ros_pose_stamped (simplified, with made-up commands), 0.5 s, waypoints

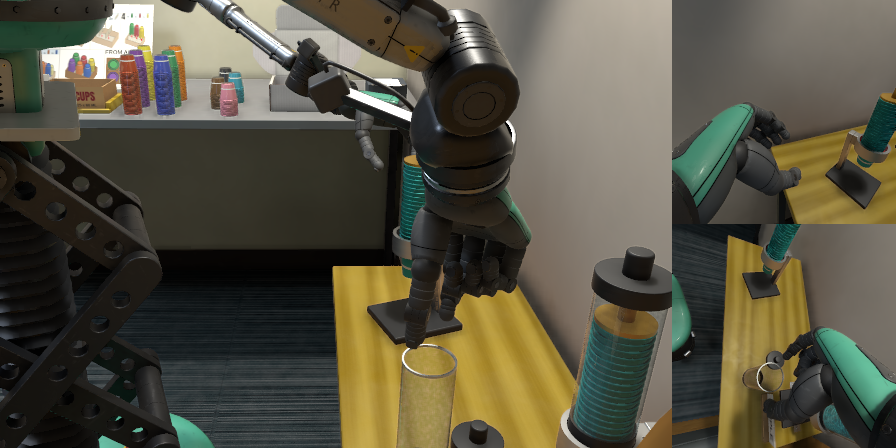R 322 -500 179, -21 -9 -97, 76 61 -22, 41, tips 15 8 124, 15 85 126, 6 44 74, -10 40 66, -22 39 59. L 503 -72 172, -5 -70 -72, -90 34 -28, 41, tips 15 -19 124, 21 -75 125, 4 -75 125, -12 -76 122, -27 -78 109. Camera 75 -888 456, 35 85 -39, 93 -37 1
right_pose: {position: {x: 0.3217, y: -0.4998, z: 0.1792}, orientation: {x: -0.434, y: -0.894, z: 0.086, w: 0.074}}
right_gripper: {position: 0.0408}
right_thumb: {thumb_x: 0.0154, thumb_y: 0.0084, thumb_z: 0.1242}
right_index: {index_x: 0.0153, index_y: 0.0847, index_z: 0.1256}
right_middle: {middle_x: 0.0064, middle_y: 0.0438, middle_z: 0.0738}
right_ring: {ring_x: -0.0099, ring_y: 0.0405, ring_z: 0.0661}
right_little: {little_x: -0.0217, little_y: 0.0394, little_z: 0.0594}
left_pose: {position: {x: 0.5030, y: -0.0721, z: 0.1721}, orientation: {x: 0.484, y: -0.789, z: 0.308, w: 0.218}}
left_gripper: {position: 0.0412}
left_thumb: {thumb_x: 0.0150, thumb_y: -0.0186, thumb_z: 0.1241}
left_index: {index_x: 0.0210, index_y: -0.0748, index_z: 0.1255}
left_middle: {middle_x: 0.0041, middle_y: -0.0749, middle_z: 0.1251}
left_ring: {ring_x: -0.0124, ring_y: -0.0760, ring_z: 0.1217}
left_little: {little_x: -0.0274, little_y: -0.0778, little_z: 0.1093}

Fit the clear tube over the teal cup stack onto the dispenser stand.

right_pose: {position: {x: 0.3231, y: -0.4989, z: 0.1303}, orientation: {x: -0.436, y: -0.893, z: 0.085, w: 0.074}}
right_thumb: {thumb_x: 0.0154, thumb_y: 0.0082, thumb_z: 0.1242}
right_index: {index_x: 0.0154, index_y: 0.0848, index_z: 0.1256}
right_middle: {middle_x: 0.0065, middle_y: 0.0438, middle_z: 0.0736}
right_ring: {ring_x: -0.0099, ring_y: 0.0402, ring_z: 0.0654}
right_little: {little_x: -0.0215, little_y: 0.0394, little_z: 0.0594}
left_pose: {position: {x: 0.5032, y: -0.0719, z: 0.1721}, orientation: {x: 0.484, y: -0.789, z: 0.308, w: 0.218}}
left_thumb: {thumb_x: 0.0152, thumb_y: -0.0181, thumb_z: 0.1239}
left_index: {index_x: 0.0209, index_y: -0.0749, index_z: 0.1255}
left_middle: {middle_x: 0.0041, middle_y: -0.0755, middle_z: 0.1252}
left_ring: {ring_x: -0.0125, ring_y: -0.0759, ring_z: 0.1216}
left_little: {little_x: -0.0274, little_y: -0.0780, little_z: 0.1093}
